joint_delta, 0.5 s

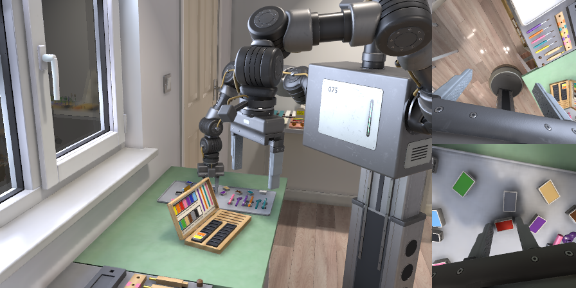R joints 42 92 -104 94 -28 -2 24, 184 -659 22, 0 0 -100, -91 41 0, 41. L joints 129 10 -128 75 -72 44 149, 598 178 457, 0 0 -100, 0 -100 0, 110. Torso joints 806. Base. Camera 1089 809 756, -51 -81 -29, -85 53 2

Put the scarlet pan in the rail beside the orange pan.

R504512507512489498499486 L500501500501500500500500 B500500500
